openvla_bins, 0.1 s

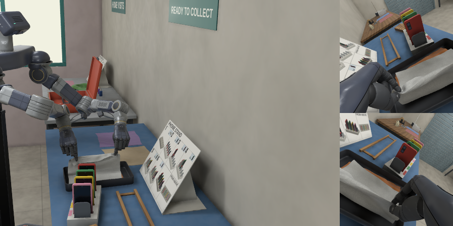R -445 214 1793, 16 95 25, 33 19 -93, 0, tips 15 38 125, 16 53 126, 6 45 63, -10 43 56, -22 42 51. L -265 196 1851, -17 98 14, -32 -19 93, 0, tips 9 -42 122, 17 -51 123, 7 -45 63, -10 -43 56, -22 -42 51. Base. Camera 820, 4 -96 -28

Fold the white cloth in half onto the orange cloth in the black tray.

126 128 133 130 128 129 0 128 128 128 128 128 128 128 128 128 128 128 128 128 128 128 126 128 133 131 128 129 0 128 128 128 128 128 128 128 128 128 128 128 128 128 128 128 128 128 128
